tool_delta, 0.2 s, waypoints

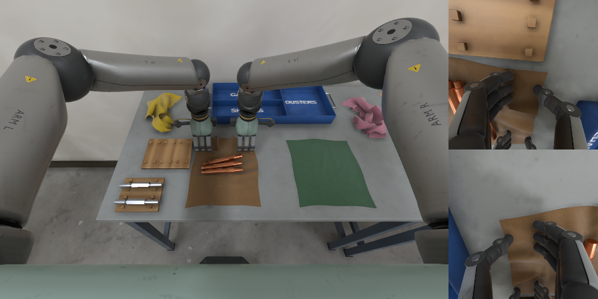R 80 605 466, 1 100 0, 1 0 -100, 34, tips 0 -26 145, 23 25 147, 0 25 147, -23 25 147. L -80 605 466, 1 100 0, -1 0 100, 33, tips 0 26 145, 23 -25 147, 0 -25 146, -23 -25 146. Base. Head 0 54. Camera 624, 0 81 58, 100 0 0

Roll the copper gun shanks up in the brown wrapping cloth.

R500501502500500500487t500511497i500494499m500494498r500494498 L500499503500500500489t500490497i500505499m500505499r500505499 B500500500 E499500
